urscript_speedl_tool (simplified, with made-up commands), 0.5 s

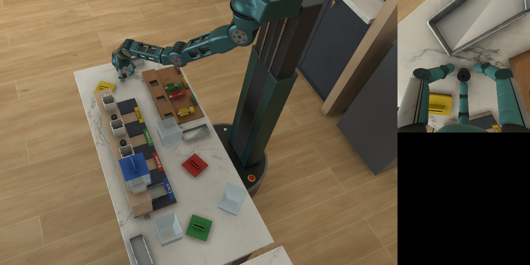R -316 1330 1232, 0 100 0, 81 0 -58, 43, tips 0 -30 153, 26 15 152, -26 15 152. Base. Camera 1347, 5 83 55, 100 -6 0

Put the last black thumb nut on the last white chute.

speedl(in_tool([0.000, 0.000, 0.000, 0.00, 0.00, 0.00]), a=5)
rq_move(198)
set_thumb([0.000, 0.014, 0.000])
set_index([-0.008, -0.005, 0.000])
set_middle([0.009, -0.004, 0.000])
set_base([0.000, 0.000, 0.000])
